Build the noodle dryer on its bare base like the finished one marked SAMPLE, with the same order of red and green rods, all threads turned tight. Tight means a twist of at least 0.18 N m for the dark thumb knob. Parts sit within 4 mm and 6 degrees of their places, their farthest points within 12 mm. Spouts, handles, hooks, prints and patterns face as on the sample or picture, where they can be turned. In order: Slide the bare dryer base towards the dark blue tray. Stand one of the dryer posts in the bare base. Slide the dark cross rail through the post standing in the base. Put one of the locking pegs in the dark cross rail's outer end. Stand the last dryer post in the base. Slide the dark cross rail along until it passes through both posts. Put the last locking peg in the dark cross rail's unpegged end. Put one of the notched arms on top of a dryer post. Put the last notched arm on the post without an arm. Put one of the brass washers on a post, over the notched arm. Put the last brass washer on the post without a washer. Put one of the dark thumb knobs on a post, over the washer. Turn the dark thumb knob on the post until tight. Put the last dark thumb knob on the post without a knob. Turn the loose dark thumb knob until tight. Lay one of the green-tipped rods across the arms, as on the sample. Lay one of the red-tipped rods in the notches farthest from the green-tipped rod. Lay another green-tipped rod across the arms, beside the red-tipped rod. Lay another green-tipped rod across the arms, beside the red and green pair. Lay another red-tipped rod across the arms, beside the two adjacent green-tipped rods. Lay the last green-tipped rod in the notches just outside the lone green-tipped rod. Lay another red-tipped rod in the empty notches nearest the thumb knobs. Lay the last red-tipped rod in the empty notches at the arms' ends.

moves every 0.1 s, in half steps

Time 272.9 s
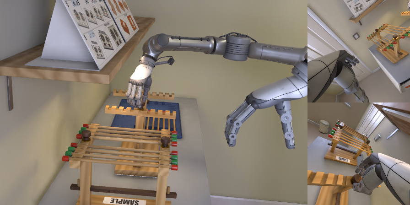C518 R494613587500600500453500412032t515527634i525575635m506575635r489575632e590558620 L560575424500600500600500493103t509510633i525388635m506387635r489387631e646566372

R505496504500516500500t500501500i500499500m500499500r500499500e504490508
R504498501500534500500t501504500i500495500m500496500r500495500
R504498501500552500500t501505500m500495500r500494500
R506498502500562500500t500502500i500495500m500495500
R507496500499570502500t500508498i499496499m500498499r500496500e522450528
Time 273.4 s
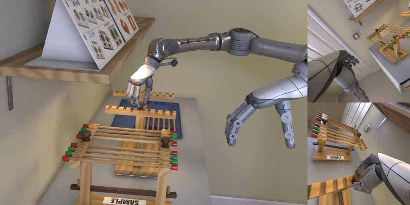C518 R494613588501600501426501433024t515530634i526571636m506570636r489569632e595552629 L560575424500600500600500493103t509510633i525388635m506387635r489387631e646566372

R506498499499576502500t502523493i498488496m500495498
R504498501499580502500t504535486i497482493m500491496
R503498500500582500500t503530487e497482488
R503498500502588501500t503528489i498481493m500490496r500498500
R502498501502594501500t502525490i498482494
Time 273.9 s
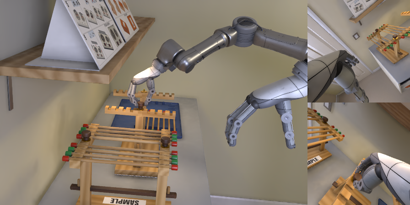C518 R494613587501600500400501499020t516534633i525570635m506570635r489566632e597542630 L560575424500600500600500493103t509510633i525388635m506387635r489387631e646566372

R502498501502598501500t502524492i498483495m500491497
R502498501502600501500t501521493i497486496m500492497
R502498501502598501500t501519494i498487496
R502498501503594500500t501517495i498488497m500493498e462516400
R503498502501580498500t500515496i498489497m500494498
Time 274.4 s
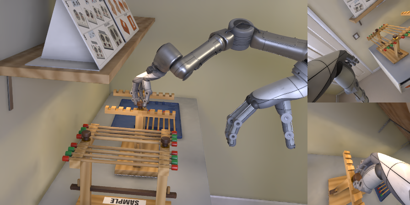C518 R494613587500600499435500576021t516533634i526570636m506570635r489565632e589544612 L560575424500600500600500493103t509510633i525388635m506387635r489387631e646566372

R506498502501564498500t500514496
R506498502501542498500t500513496i499491497m500495498
R506498502503520500500t500512496
Rt500512497i499492498
Rt500509498i499494498m500497499
